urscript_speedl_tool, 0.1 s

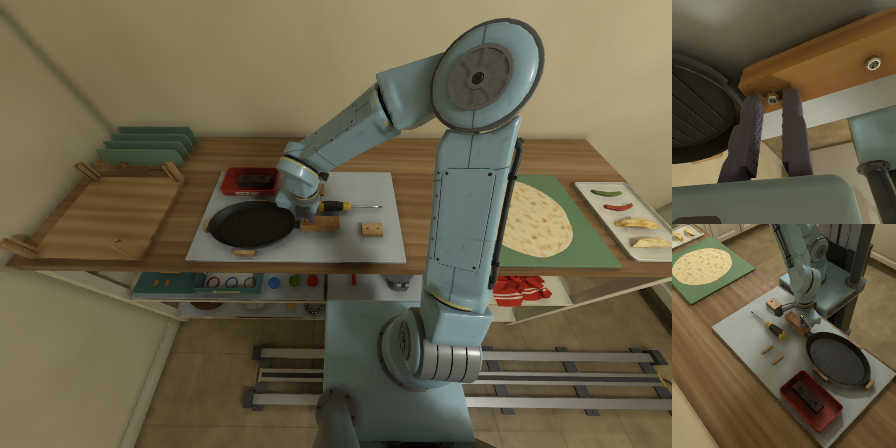R -75 517 365, 0 100 0, 97 0 -22, 17. Camera 590, 0 83 55, 100 0 0

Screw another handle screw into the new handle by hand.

speedl(in_tool([0.012, -0.001, 0.005, -0.01, 0.00, -1.80]), a=5)
rq_move(195)
